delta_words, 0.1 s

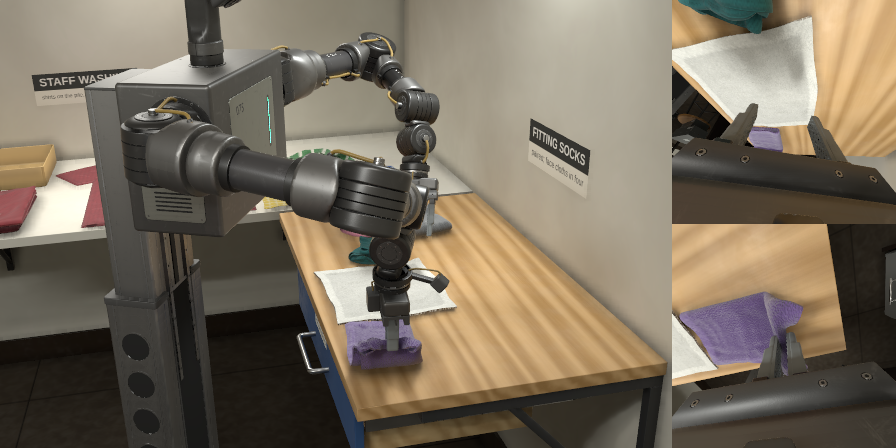R 77 735 1266, -1 99 12, 7 12 -99, 10. L 151 690 1685, -9 91 -41, 98 0 -20, 70. Base. Camera 1608, -1 37 93, 100 3 0

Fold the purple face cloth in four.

R left 2 up 11 away 19 tipnear 2 close 5 L right 0 B500500500
